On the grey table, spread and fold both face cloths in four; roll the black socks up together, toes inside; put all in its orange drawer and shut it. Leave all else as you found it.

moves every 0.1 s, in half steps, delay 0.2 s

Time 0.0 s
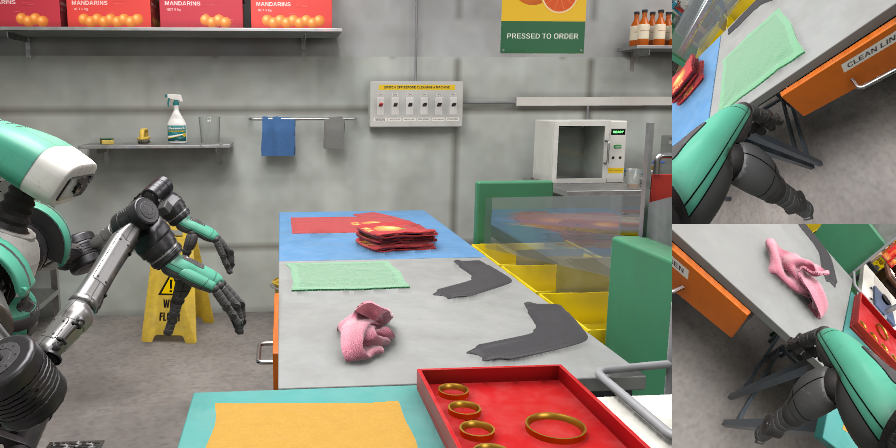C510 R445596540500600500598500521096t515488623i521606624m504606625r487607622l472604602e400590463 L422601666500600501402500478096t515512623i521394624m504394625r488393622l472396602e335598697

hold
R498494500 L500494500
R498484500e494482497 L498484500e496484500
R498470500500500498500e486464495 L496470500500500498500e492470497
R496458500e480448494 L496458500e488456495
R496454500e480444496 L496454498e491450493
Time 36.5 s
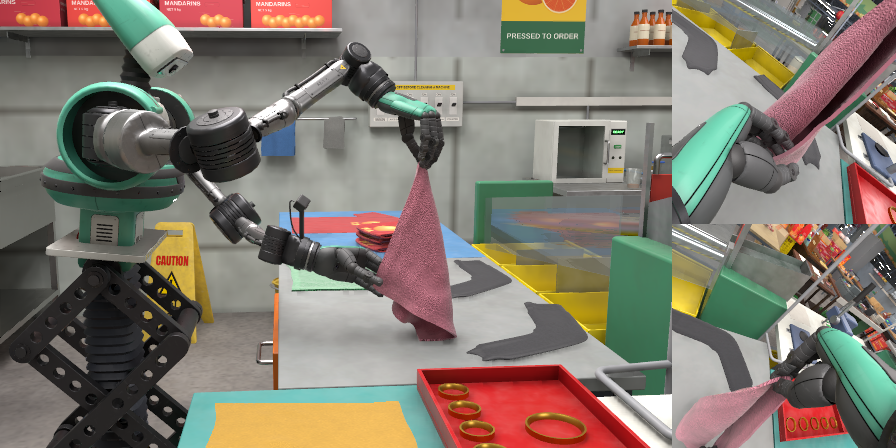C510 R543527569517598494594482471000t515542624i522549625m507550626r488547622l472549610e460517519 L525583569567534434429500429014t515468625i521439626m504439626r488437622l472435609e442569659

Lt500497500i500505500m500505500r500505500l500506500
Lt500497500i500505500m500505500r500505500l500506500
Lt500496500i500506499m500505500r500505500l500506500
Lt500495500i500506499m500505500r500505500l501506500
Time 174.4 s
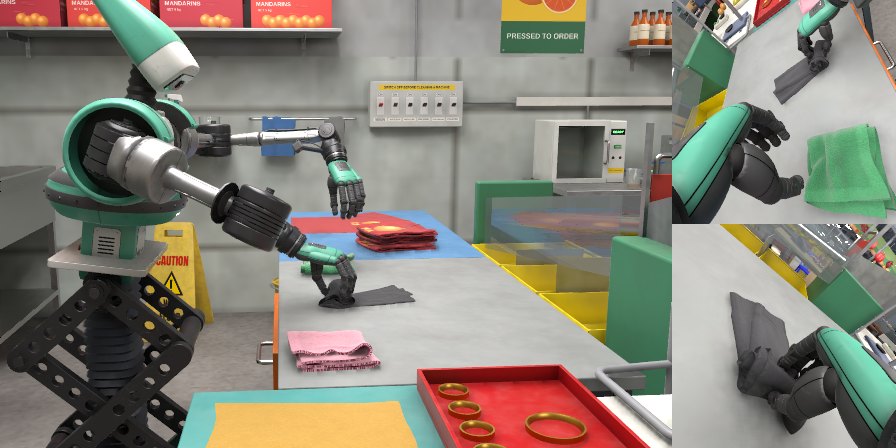C510 R503605627528596500596472500019t514526625i522559626m504560626r487556622l473559609e469549543 L504572708500600500458500591047t515484624i521422625m504422626r487422622l472420609e415527745

R502506498t505540483i498477490m501490494
Rt505540482i498477490m501489495l500498500
Rt506537483r500497499
Ri498476490m500489496r501494497l500499500
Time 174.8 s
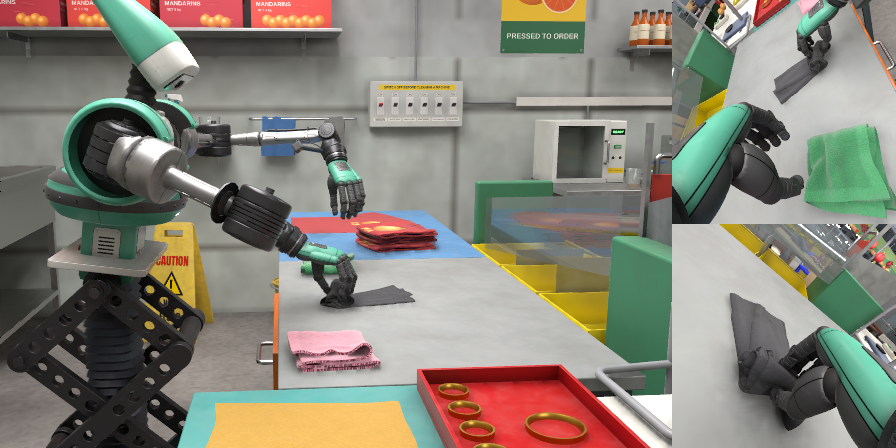C510 R504605627528596500596472500010t514532624i521556626m504558624r487554622l473553609e469549543 L504572708500600500458500591047t515484624i521422625m504422626r487422622l472420609e415527745

R500500500t505537482i497474489m500488496l500498500
R486494501500500504500t505538481m501487495r501494497l500497500
R468488499499500510500t505539481i497473488l500497500
R454478500499502514500i498472488m501487495
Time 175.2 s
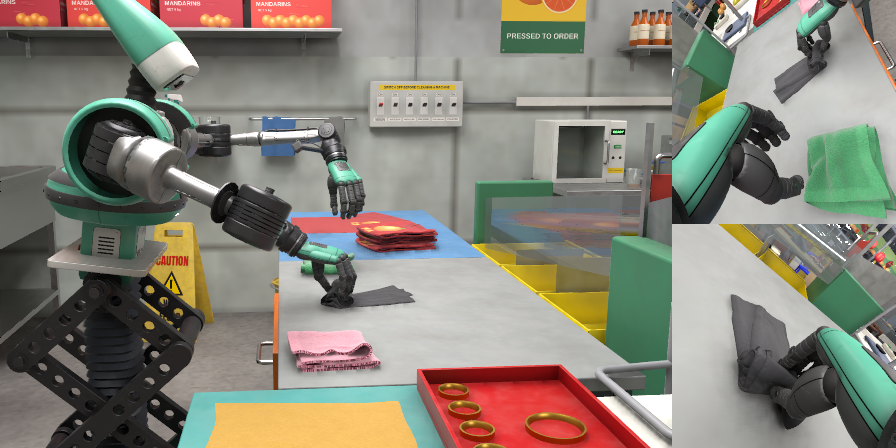C510 R503604627527596500596473500009t515533624i521556627m503557625r488552621l472552609e469549543 L504572708500600500458500591047t515484624i521422625m504422626r487422622l472420609e415527745

R444468501499502516500i498472487
R439460505500500518500t505540480i497472487m500487494l500499500e506490504
R443458505500500520500t506541480i497472487m501487494e507488507
R467466507497496532500e506486504
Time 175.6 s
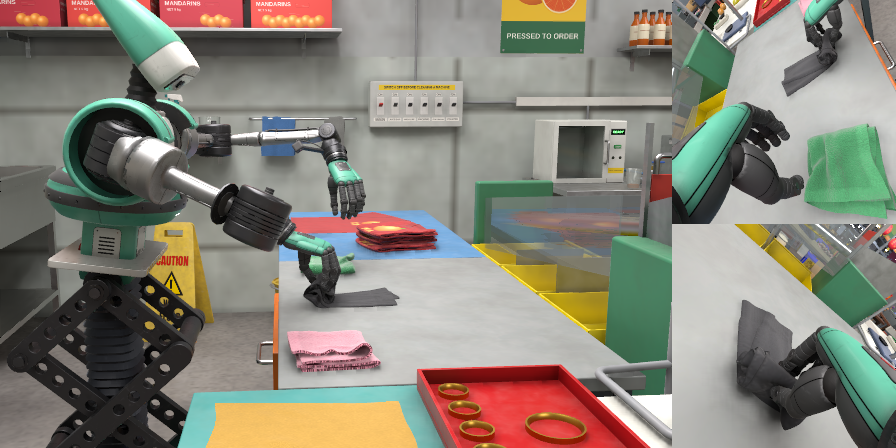C510 R491598628516599500599484500008t515532624i521555627m504555626r488552621l472549609e469549543 L504572708500600500458500591047t515484624i521422625m504422626r487422622l472420609e415527745

R491476509494490548500
R513484511493486556500t505542479m499487494
R523490512493484560500i496473487
R529494512493484560500
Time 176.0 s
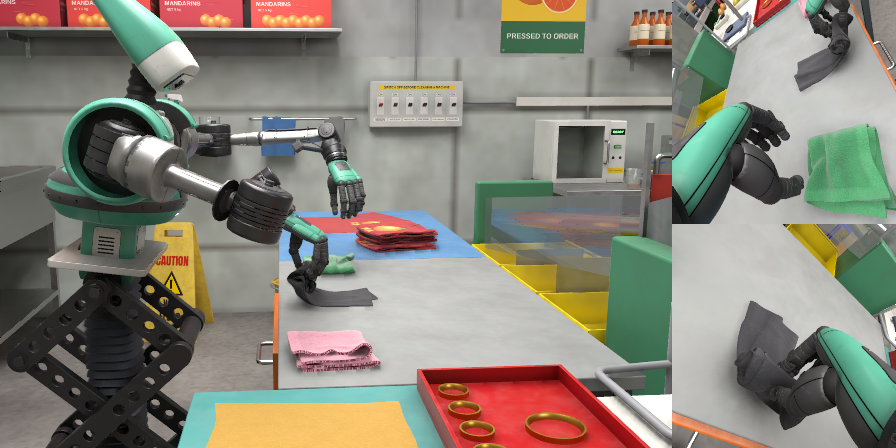C510 R487593629486599497599514506007t515532625i522554627m506554626r488551621l472549609e471546544 L504572708500600500458500591047t515484624i521422625m504422626r487422622l472420609e415527745

R531498513495484560500t505543479
R535504515493484558500
R537512517489482555500m501488494
R539520519488480549500i496473487
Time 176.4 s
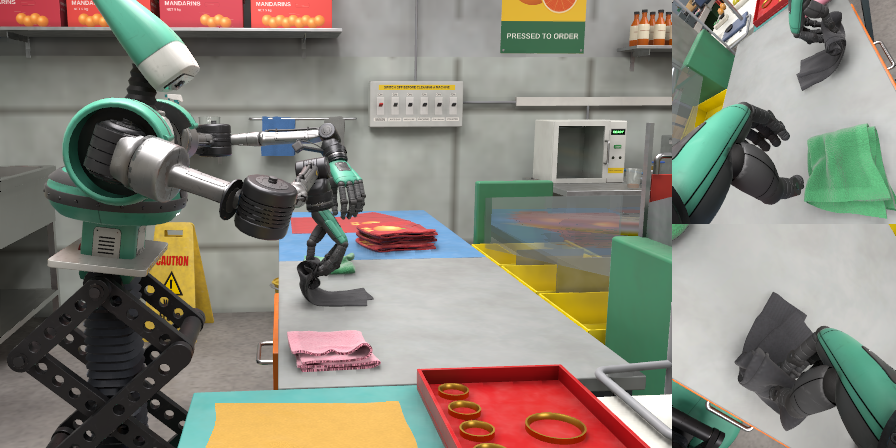C510 R492592632447584488583554516007t515532625i522553626m504553626r488550620l472549609e473545552 L504572708500600500458500591047t515484624i521422625m504422626r487422622l472420609e415527745

R539528519486480543500
R537530517487480537500t505544478m502488494
R529526514489484531500e491478608
R523522510492488525500e483472609
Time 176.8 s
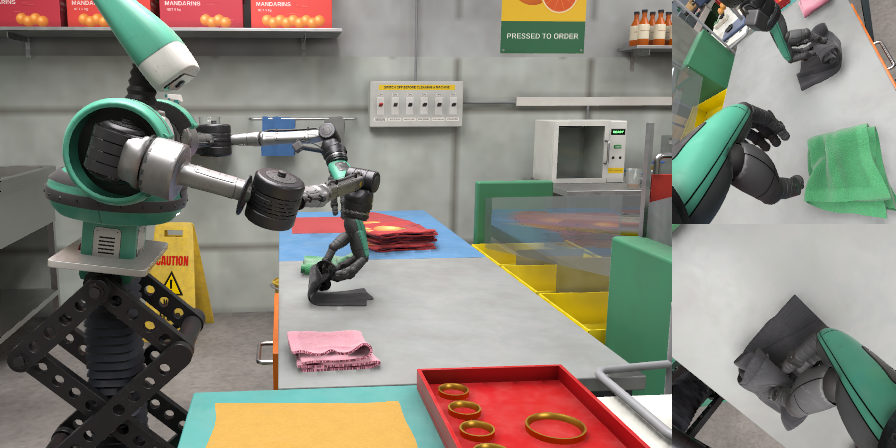C510 R498596635427564474560577520006t516531625i522552626m503553625r488550620l472549609e474545567 L504572708500600500458500591047t515484624i521422625m504422626r487422622l472420609e415527745

R518512505495492516500e481478587
R510504501498496506500
hold
hold
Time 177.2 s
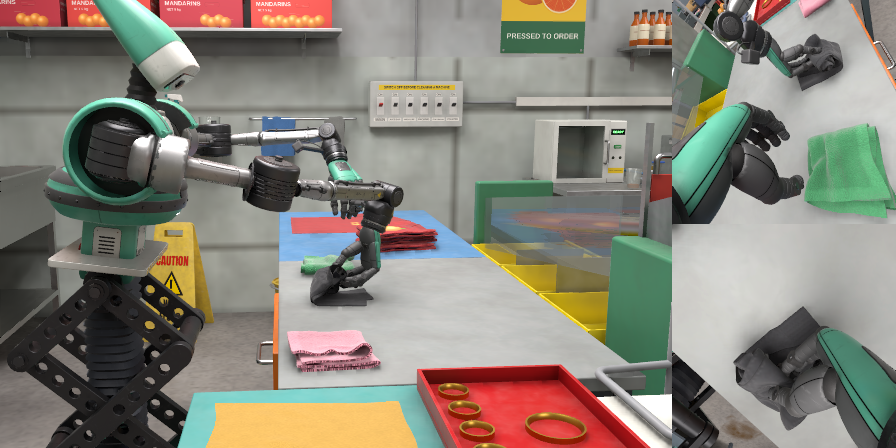C510 R502599637421549464545587520006t516531625i522552626m505553625r488550620l472549609e471540590 L504572708500600500458500591047t515484624i521422625m504422626r487422622l472420609e415527745

hold
hold
hold
hold
hold
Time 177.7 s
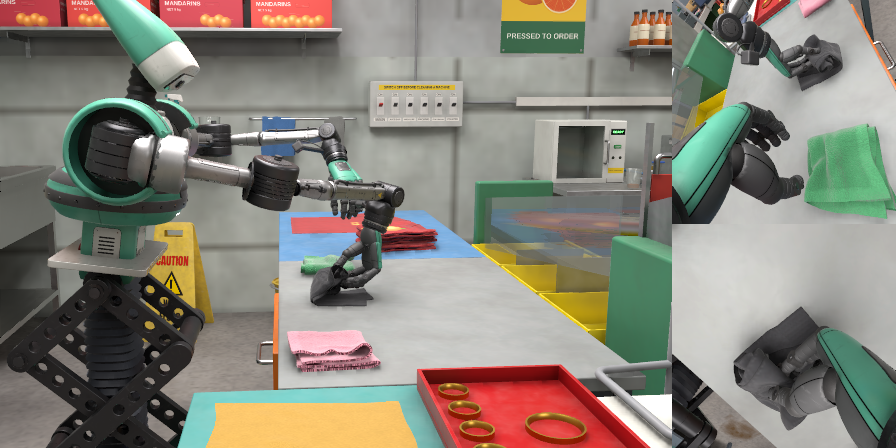C510 R502599637421550464546587520006t516531625i522552626m505553625r488550620l472549609e471540591 L504572708500600500458500591047t515484624i521422625m504422626r487422622l472420609e415527745

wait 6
R502498500500500498500t504540482i497479490m499492496r500501500l499503501
R504496502502500496500t501518493i499498498m499507499r499514502l497513502
R510492505505500490500t499491499i500523501m499519500r499525502l498526501e512488479
R516488505507500483500t499479500i499527499m500523500r500528501l500528500e517484465
R521478508512500473500t499474500i499524498m500519500
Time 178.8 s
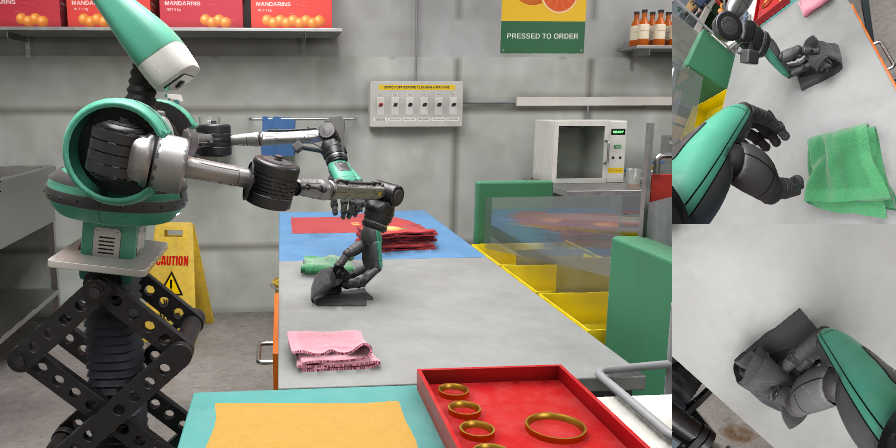C510 R504599638423553465549585522012t516533624i522559627m504561625r487562622l470561611e472539589 L504572708500600500458500591047t515484624i521422625m504422626r487422622l472420609e415527745

R519468508517500463500t500482500i499515498m500514500r501511499l501511499
R508458503522500456500t500495499i500505499m500507500l502507498
R492452495524500452500t500501500r500502500
R481454492522504448500i500499500
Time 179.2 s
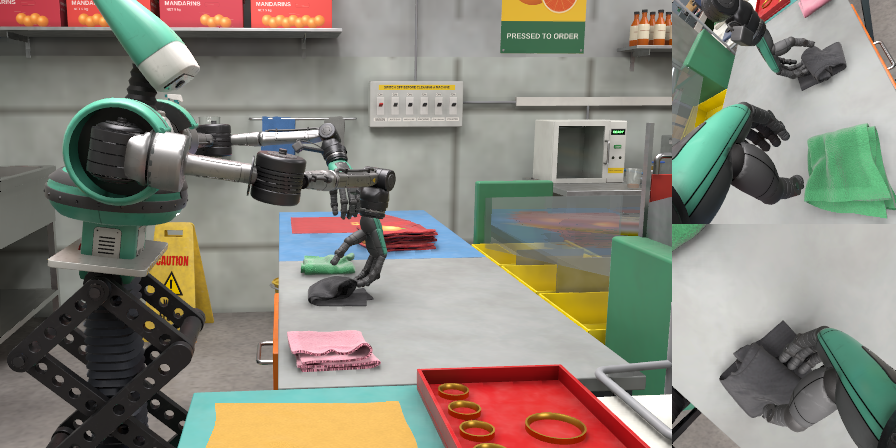C510 R508594639436571471565571529058t515509624i521583625m504581625r488582622l471581610e475536579 L504572708500600500458500591047t515484624i521422625m504422626r487422622l472420609e415527745

R473464492521508444500
R467476491519512441500
R463488491519518443500
R461498491517522443500
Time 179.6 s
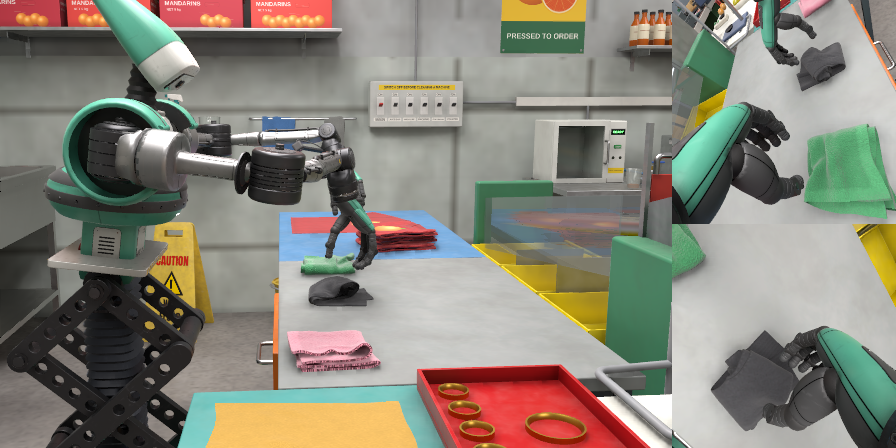C510 R505587638469594486588534533057t515511624i521583625m504583625r488583622l473585609e476533556 L504572708500600500458500591047t515484624i521422625m504422626r487422622l472420609e415527745

R459506489517524443500
R462506493516522447500
R468504495514518457500
R478504496508512473500
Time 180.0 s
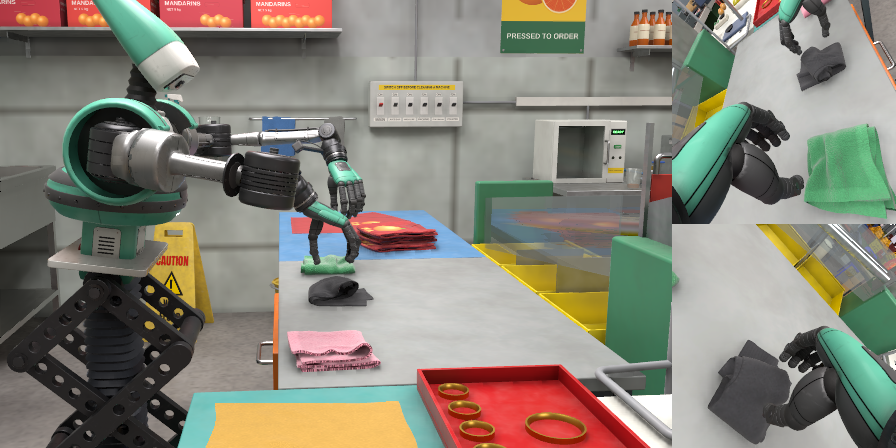C510 R499587636509600500598492520057t515511624i521583625m504583625r488583622l473585609e474534546 L504572708500600500458500591047t515484624i521422625m504422626r487422622l472420609e415527745

R492502499503506488500
R500500500
hold
hold
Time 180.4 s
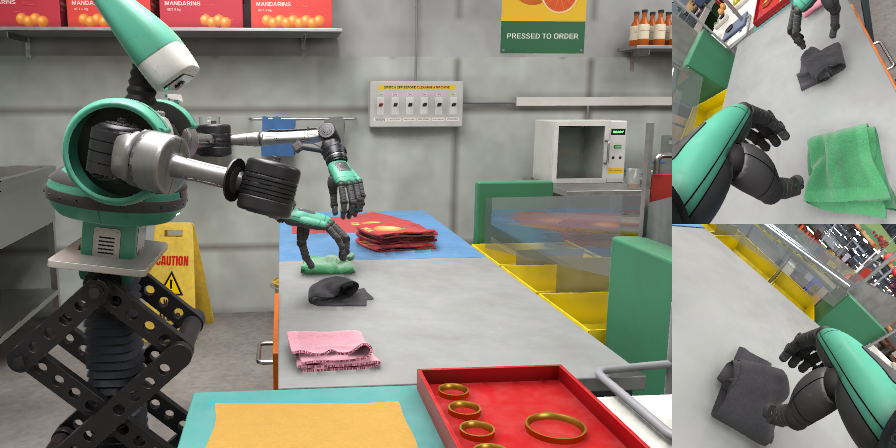C510 R496587635525597504596474511057t515511624i521583625m504583625r488583622l473585609e474537547 L504572708500600500458500591047t515484624i521422625m504422626r487422622l472420609e415527745

R496514500
R490538501500502498500
R486560503
R484568505498504498500
R486560505498504498500
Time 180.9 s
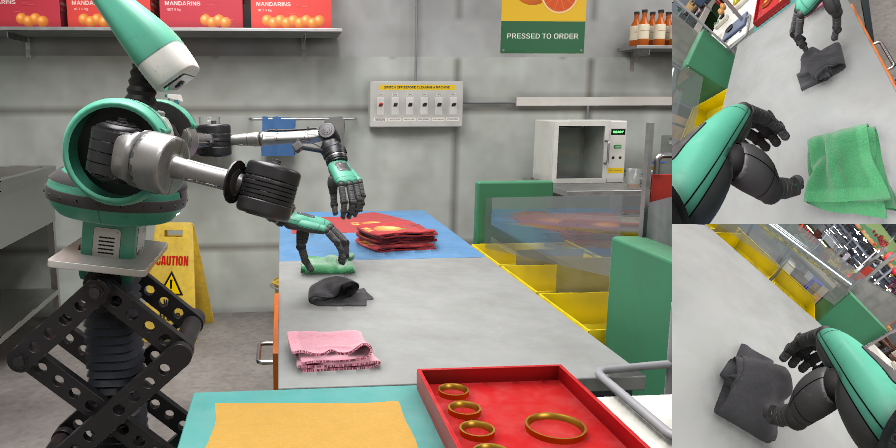C510 R495591635526597503596474511057t515511624i521583625m504583625r488583622l473585609e474539548 L504572708500600500458500591047t515484624i521422625m504422626r487422622l472420609e415527745

R488544501500502498500
R494526500
R498512500
R500504500500500500500
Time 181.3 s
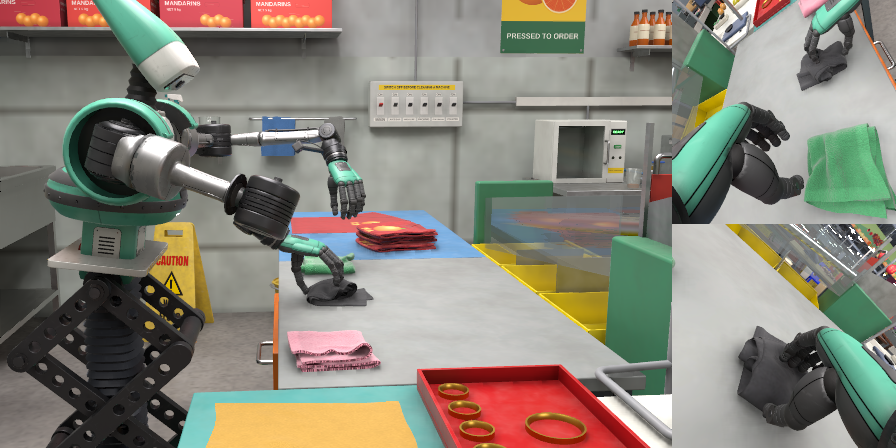C510 R492603636527596502596473509057t515511624i521583625m504583625r488583622l473585609e472547551 L504572708500600500458500591047t515484624i521422625m504422626r487422622l472420609e415527745

R500502500i500499500m500499500
hold
hold
Rt501500500
hold
hold
R502504500
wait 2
Rt501502500i501498500m500498499r500498500l500497500
Rt501505500i500495500m500495500r500495500l500494500
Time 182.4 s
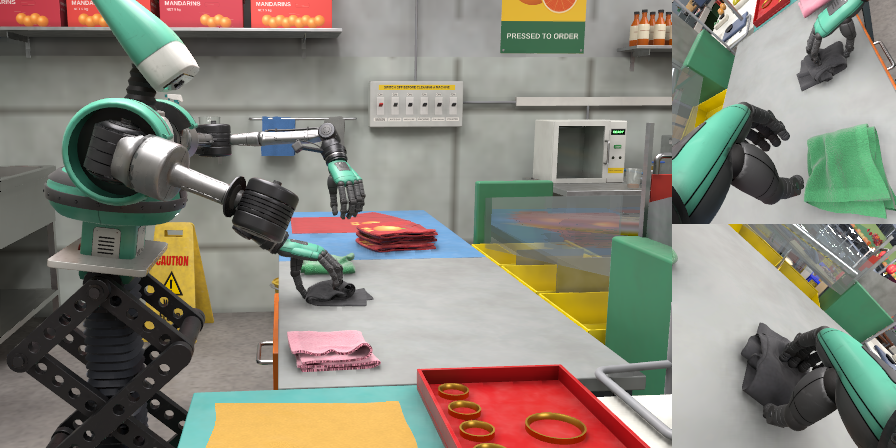C510 R492605636527596502596473509056t514511624i521582625m504582625r488583622l473585609e472547551 L504572708500600500458500591047t515484624i521422625m504422626r487422622l472420609e415527745

Rl500494500
R504502498t500505500i500495500m500495500r500495500l500494500
R506502499t500504500i500495500m500495500r500495500l500494500
R506502500t500504500i500495500m500495500r500495500l500494500
R504502500t500504500i500495500m500495500r500495500l500494500
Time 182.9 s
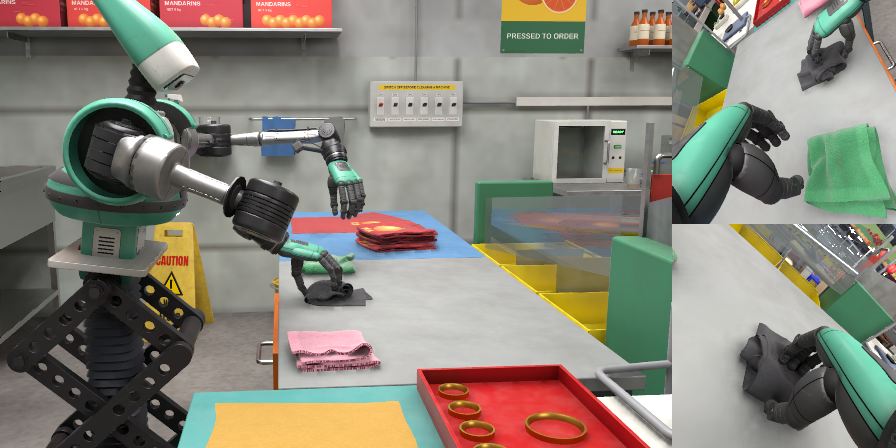C510 R493605636527596502596473509046t515516624i521577625m504577625r488576622l473576609e472547551 L504572708500600500458500591047t515484624i521422625m504422626r487422622l472420609e415527745

Rt500504500i500495500m500495500r500494500l500494500
R504502498t500504500i500495500m500495500r500494500l500495500
Rt500504500i500495500m500495500r500494500l500495500
R504502500t500504500i500495500m500495500r500494500l500495500
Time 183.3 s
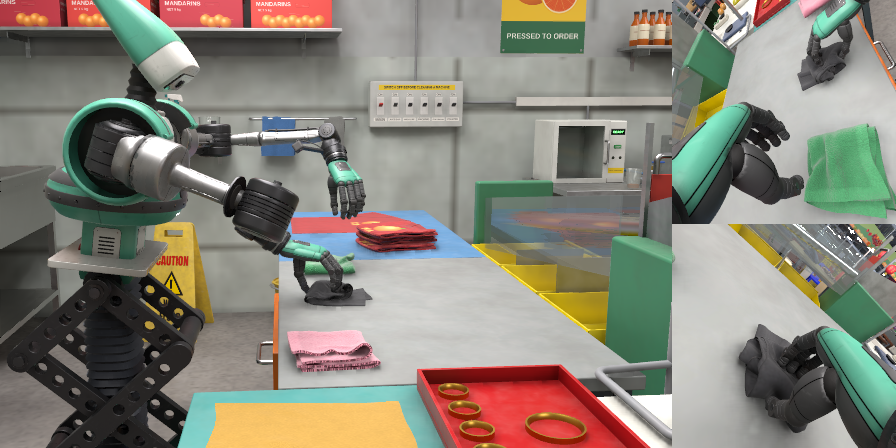C510 R494605636527596502596472509037t515520624i521572625m504572625r488569622l472569609e472547551 L504572708500600500458500591047t515484624i521422625m504422626r487422622l472420609e415527745

R504504500t500505500i500495500m500494500r500494500l500495500
Rt500505500i500494500m500494500r500494500l500495500
R502502498t500505500i500494500m500494500r500494500l500495500
R502504498t500506500i500493500m500494500r500494500l500496500
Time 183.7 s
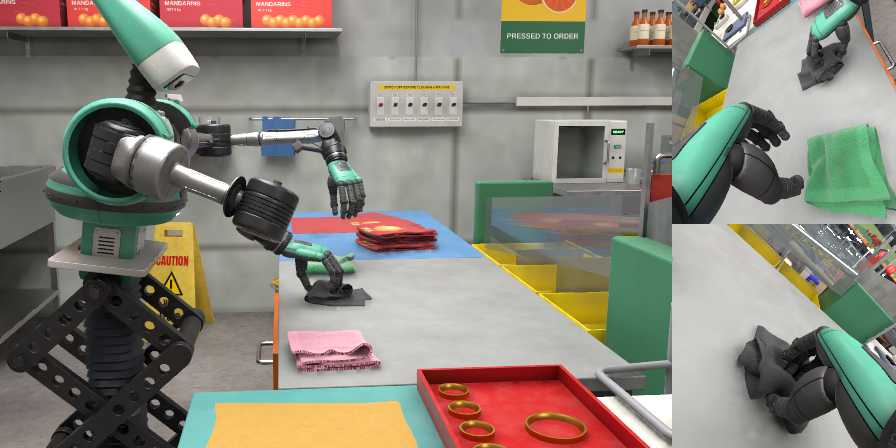C510 R494605637528596502596472509030t515524625i521568626m504568626r488562622l472563609e472547551 L504572708500600500458500591047t515484624i521422625m504422626r487422622l472420609e415527745

R502504500t500506499i500493499m500493499r500494500l500496500
R502504500t499506500i500492499m500493499r500494499l500496500
R502504500t499506500i500492499m500493499r500494499l500495500
R502504498m500494499r500494500l500495500
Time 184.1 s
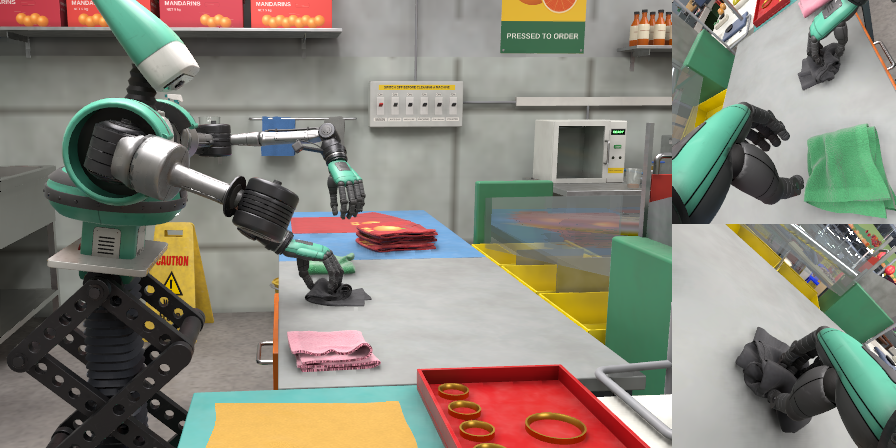C510 R495605637528596502596472509019t515529624i521563626m504563626r488555622l472558609e472547551 L504572708500600500458500591047t515484624i521422625m504422626r487422622l472420609e415527745

R502506498t500507499i500493499m500494499r500495500l500495500
R502506498t500504499i500492499m500494499r500494500l500495500
R502506500i500497499m500494499l500496500
Rt500509498i500495498m500498499r500502499l501502500
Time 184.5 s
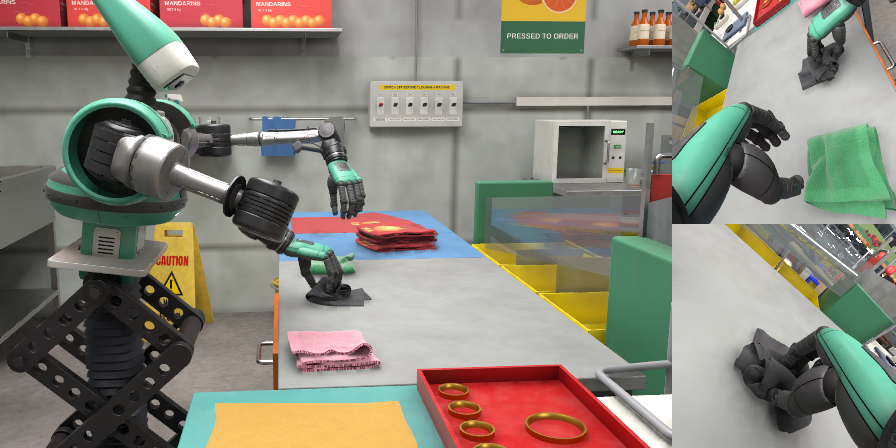C510 R496605637528596502596472509014t515530625i521559626m504559626r487550622l472552609e472547551 L504572708500600500458500591047t515484624i521422625m504422626r487422622l472420609e415527745

Rt502525492i499488495m500495497r500503499
Rt504538484i498481492m500491495
R500506498t505541479i498478490m501489494l500501500
R494494500500500504500t505537480m501489495
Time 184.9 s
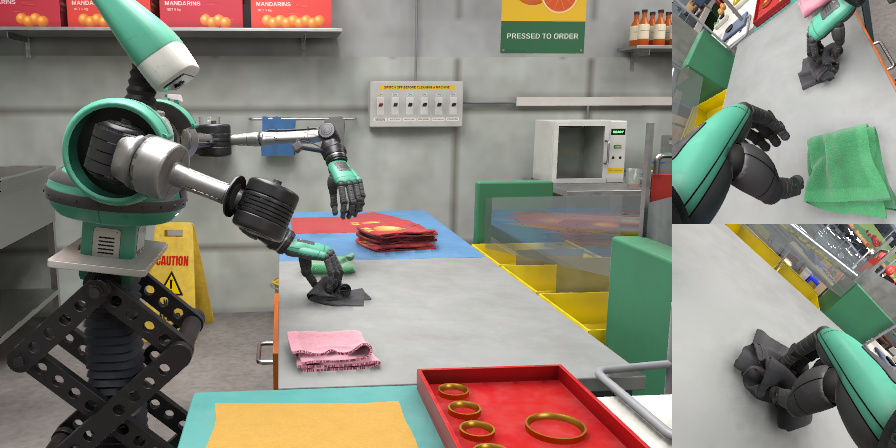C510 R496605637528596502596472509008t515535624i520557625m504558625r487553622l473553609e472547551 L504572708500600500458500591047t515484624i521422625m504422626r487422622l472420609e415527745

R480484496499500510500t506536481
R466472495499500518500m500489495r501497499l500499500
R456458496498500522500i497478490m500488495
R464454497498500530500t504536481
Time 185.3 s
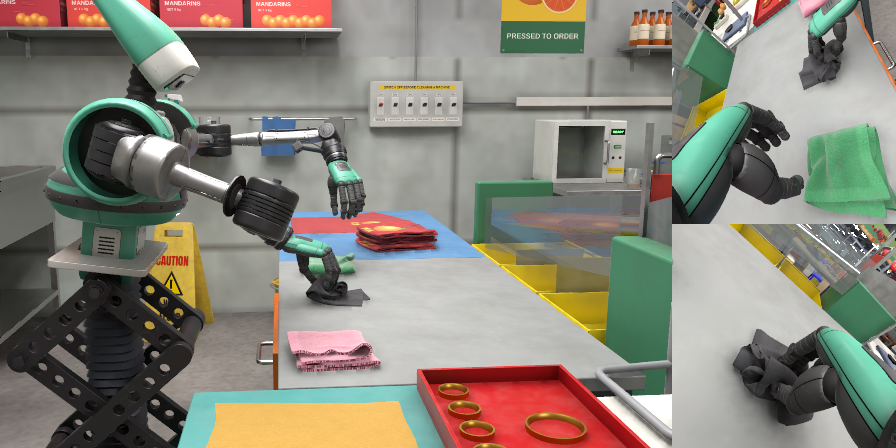C510 R492601636521598502597479509005t516537624i523557626m504557625r487554622l473553609e472546550 L504572708500600500458500591047t515484624i521422625m504422626r487422622l472420609e415527745

R482460499495500542500i498477490e504480494
R502472500494498552500e506478497
R518482503493498558500t506536481i502476490r500498500l500499500
R528490504493496560500r500497500
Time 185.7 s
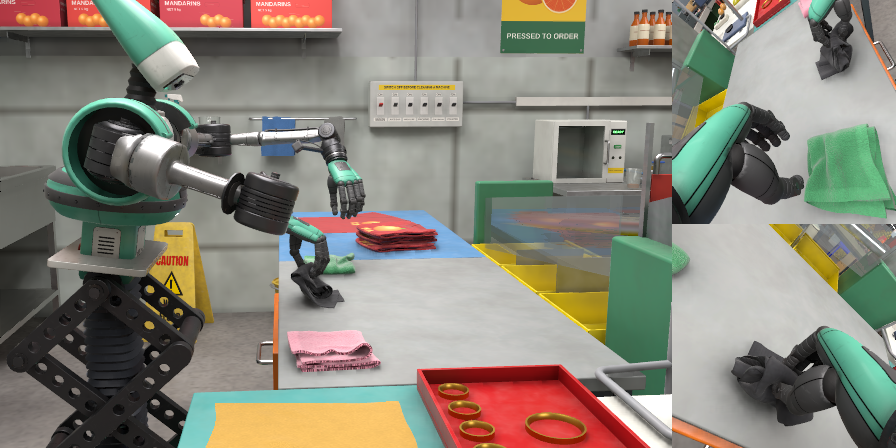C510 R486594636494600499599506510004t514538623i518557626m503556625r487552622l473553609e473543549 L504572708500600500458500591047t515484624i521422625m504422626r487422622l472420609e415527745

R532492505493496560500m502489495
R534500505493496560500t505537480i499476489
R536508505493496560500
R540518505493496556500
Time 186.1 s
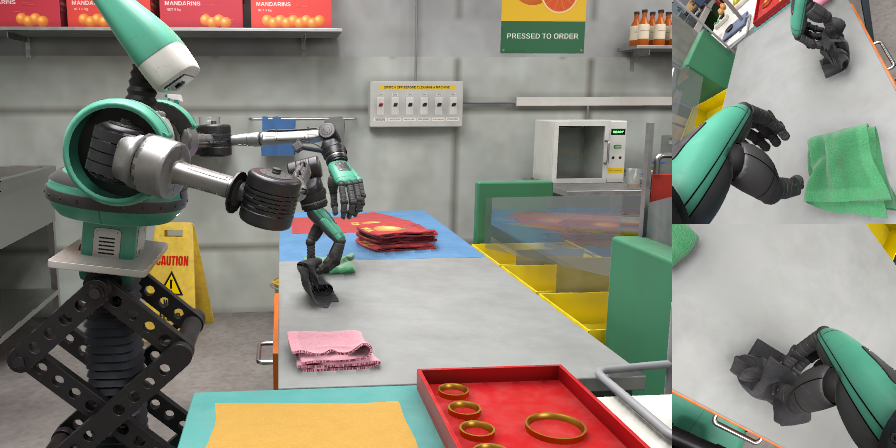C510 R491592637453588493587548511004t516537624i521556626m504556625r487551622l473552609e474542554 L504572708500600500458500591047t515484624i521422625m504422626r487422622l472420609e415527745

R544526506492496551500l500499500
R544532506492494546500
R538530505493496538500
R532526503493496532500
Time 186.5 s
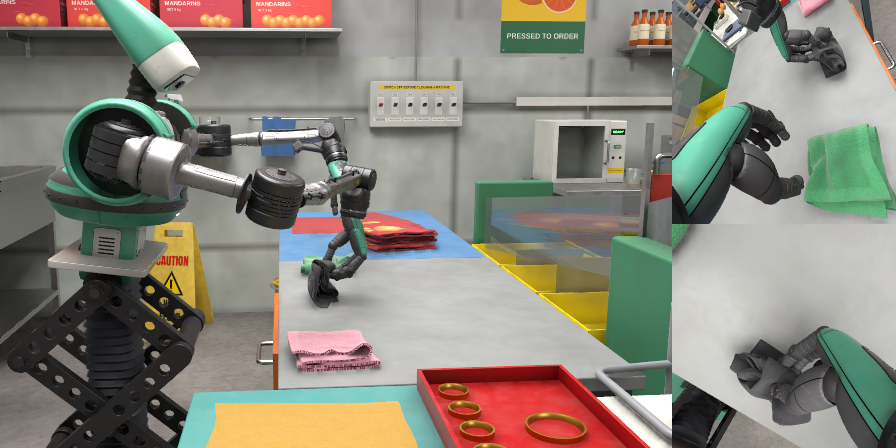C510 R498595638426566487565575511004t517537624i522556626m505555625r487550622l473551609e475544565 L504572708500600500458500591047t515484624i521422625m504422626r487422622l472420609e415527745

R522516500496498522500e485480583
Re493486540
R504502496
hold
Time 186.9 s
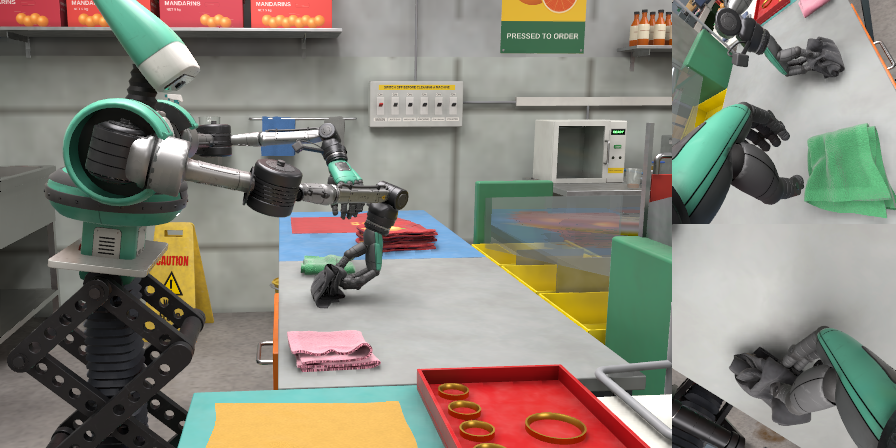C510 R503599638414549483548587510004t517537624i522556626m505555624r487550622l473551609e472541586 L504572708500600500458500591047t515484624i521422625m504422626r487422622l472420609e415527745

hold
hold
hold
R502498500500500498500t503536482i497479491m500491496l500501500 Lt500504500i500496500m500496500r500496500l500496500
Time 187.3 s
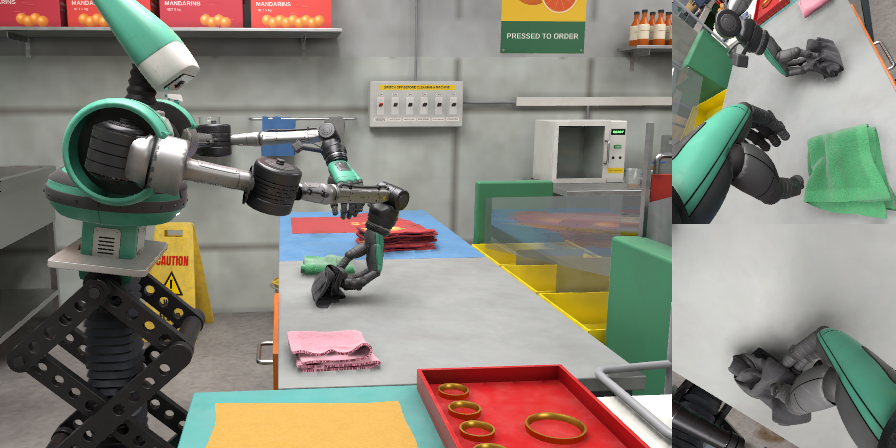C510 R503599638415550483549587510004t517537624i522556626m505555624r487550622l473551609e472541586 L504572708500600500458500591047t515484624i521422625m504422626r487422622l472420609e415527745

R506496500500500494500t501520491i498491495m499499498r500507500l498507501 Lt500510500i500490500m500490500r500490500l500490500
R512492501501500488500t499497499i498508499m499511501r500513500l499517501e507486485 L498498496t500515500i500485500m500485500r500485500l501489499
R516488501503500482500t498486500i498516500m500514500r500517500l500519500e514482473 Lt500518500i500483500m500483500r500483500l501488497
R520480504504498474500t498482501i499516500m500515501r501511499e514480457 L501500492t500518499i500486500m500482499r500486500l500490496
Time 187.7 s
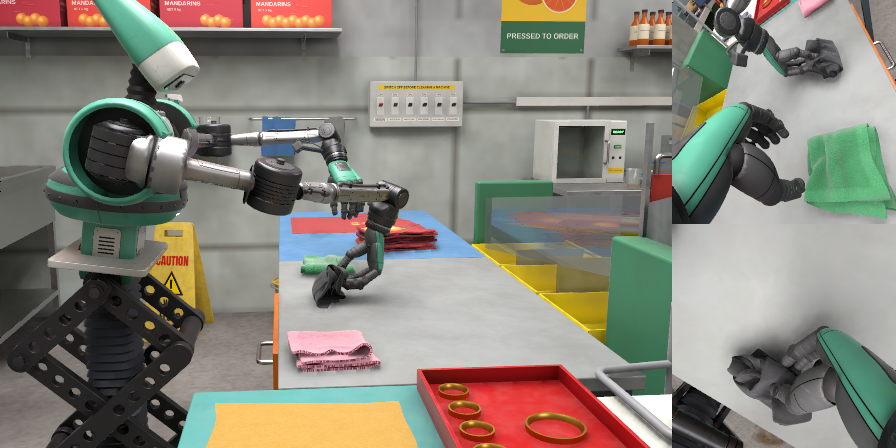C510 R504599639416552484551585510005t517537624i522557626m504557625r487553622l472554610e472541585 L504572708500600500458500591059t515490625i521415625m504416626r487415622l472412609e415527745

R520470504507498464500t499484501i500512500r500509499l501508499 L501500490500496500500t500514498i500490499m500486499r500487500l500492496
R512458501510500453500t500494500i500503499m500504500r500506500l500505500 L501498486500490500500i500493499l499493496
R498448496512500447500t501500500i500499500r500505500l500503500 L500498482500484500500m500497500l499493496
R487446483512498447500t500502500m500499500 L499500470500478500500l499494497
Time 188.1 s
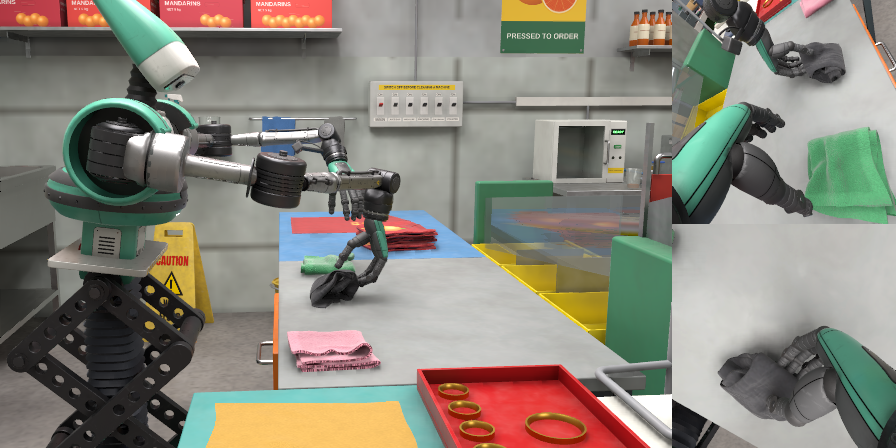C510 R509594639433573486572568514039t515520624i521574625m504573625r487570621l472573609e476536572 L504572706500600500455500589096t515511623i521397625m504394625r487395622l473402606e415527745

R487450469512494449500 L496504457500472500500
R493458443512486457500 L493508435500462500500l499497498
R499468418511480469500 L491512417502450500500
R502472404510478475500 L490512405500446500500
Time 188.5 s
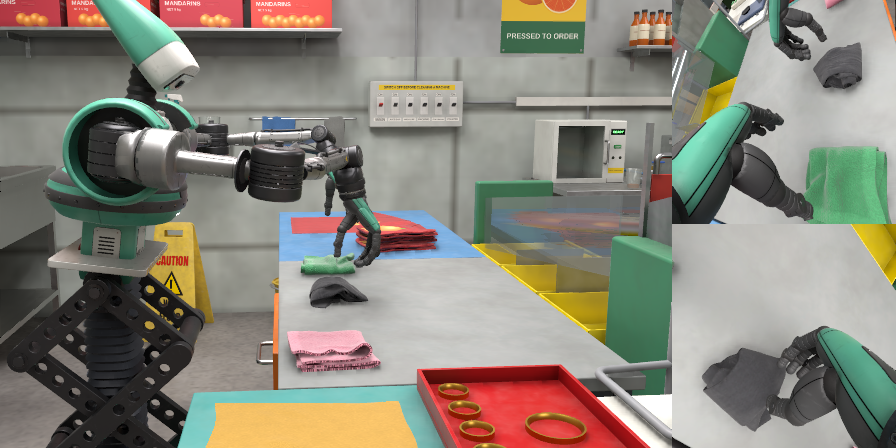C510 R509584633465593491591536522036t515521624i521572625m504572625r488572621l472574609e476531550 L503573697500600500437500578096t515512623i521395624m504394625r487394622l472397603e413527746

R504476400510478477500 L488512401500446500500
R508478398510478477500 L488514403500446500500
R512482399508476477500 L488514403500446500500
R520486405507464485500 L490516401500450498500e575514470
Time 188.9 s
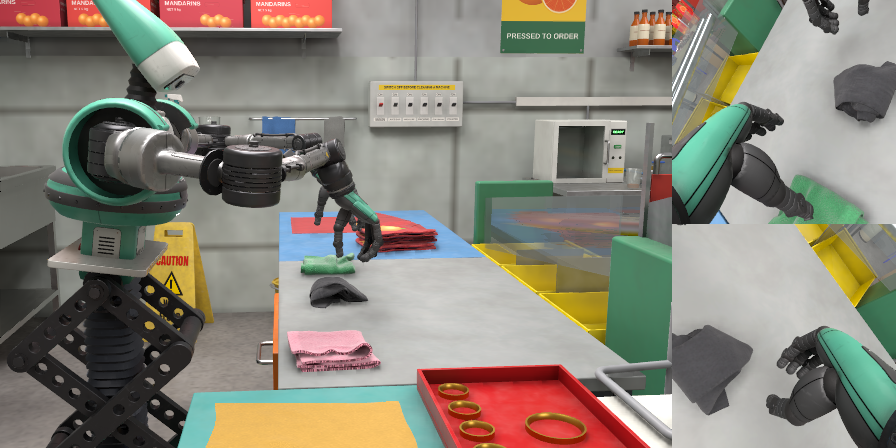C510 R511579612485599495591516539035t515522624i521572625m504572625r488572621l472574609e465530525 L501576677499600501412499548096t515512623i521395624m504394625r487394622l472399604e417528745

R530488410507450493500 L492518401500456498500
R537492413506442497500 L494520401500460500500
R541494417506440497500 L492524403500462500500
R538494425506446497500 L493520413500464500500
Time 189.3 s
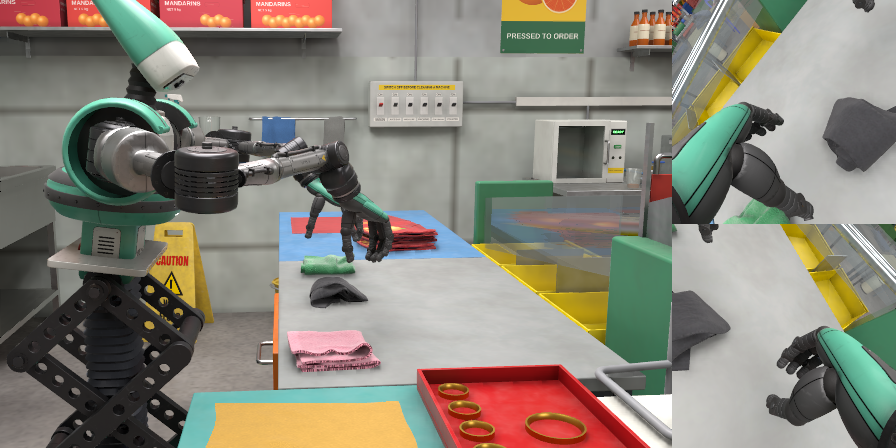C510 R516576593496600497575505566035t515522624i521572625m504572625r488572621l472574609e452529509 L499580656500600501402500518096t515512623i521395624m504394625r487394622l472399604e434533736

R531492436504454496500 L492518425500470500500
R524494452504464496500 L495512441500476500500e553514440
R517496465502472496500 L495508459500484500500e538506455
R510498481500484498500 L498504478500492500500
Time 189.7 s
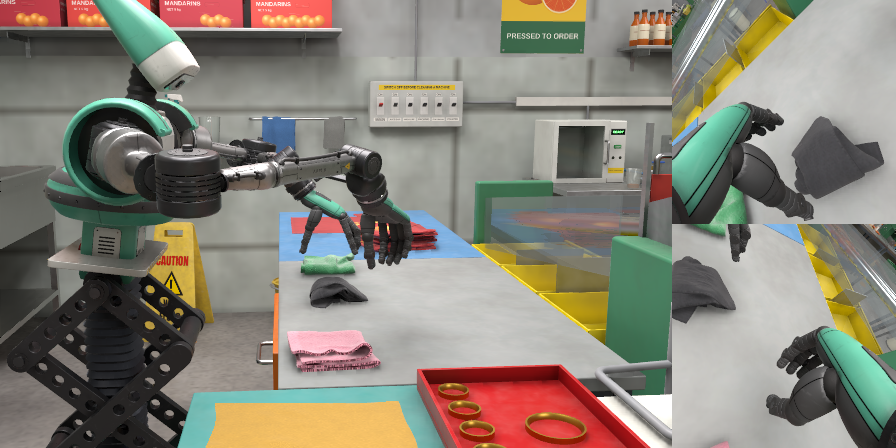C510 R524575579499600500549500587035t515522624i521572625m504572625r488572621l472574609e448530506 L498584640500600500400500495096t515512623i521395624m504394625r487394622l472399604e450538721

hold
L500498500
hold
hold
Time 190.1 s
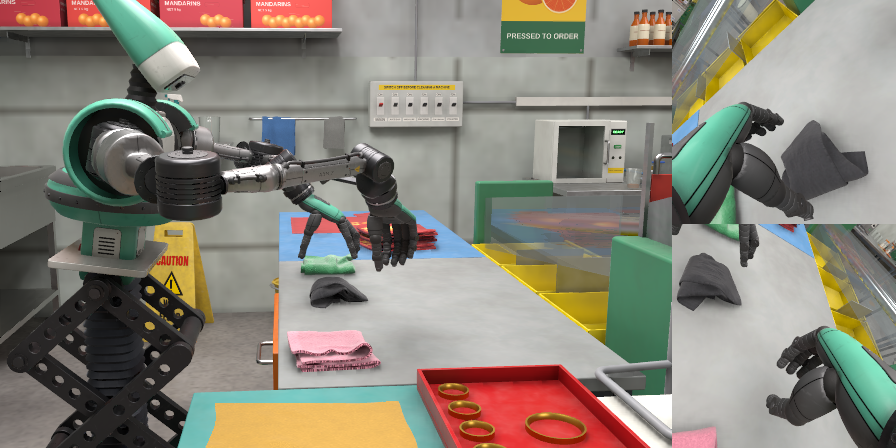C510 R525575577500600500542500591035t515522624i521572625m504572625r488572621l472574609e449531507 L498585637500600501400500491096t515512623i521395624m504394625r487394622l472399604e452539718

hold
hold
hold
hold
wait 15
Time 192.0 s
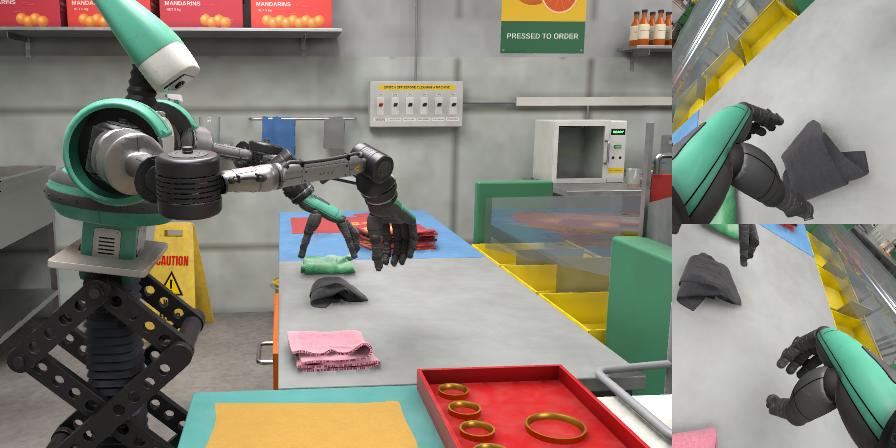C510 R525575577500600500543500590035t515522624i521572625m504572625r488572621l472574609e449531507 L498585637500600500400500492096t515512623i521395624m504394625r487394622l472397603e452539718

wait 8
Ll500498499
hold
hold
hold
hold
hold
hold
hold
L502520498500494500500
L504540496500490500500
L506560495500484500500
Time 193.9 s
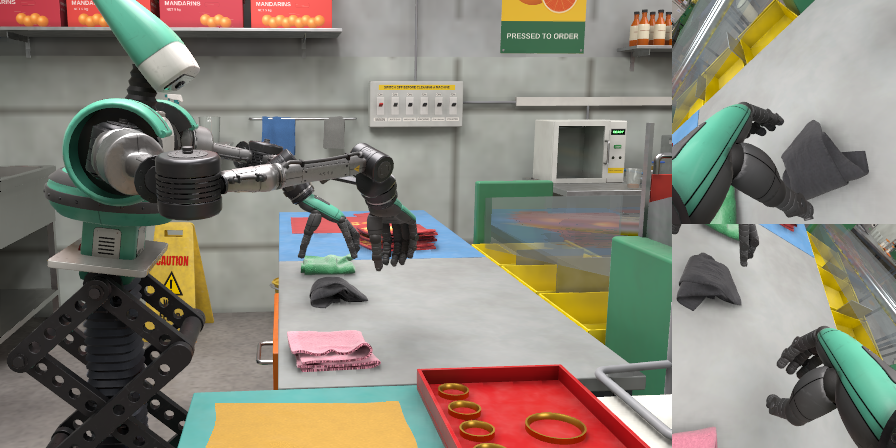C510 R525575577500600500543500590035t515522624i521572625m504572625r488572621l472574609e449531507 L498585637500600500400500492096t515512623i521395624m504394625r487394622l472396602e452539718

L509570493500482500500
L507566493500484498500e504528478
L504554494498488498500
L504538496498490500500
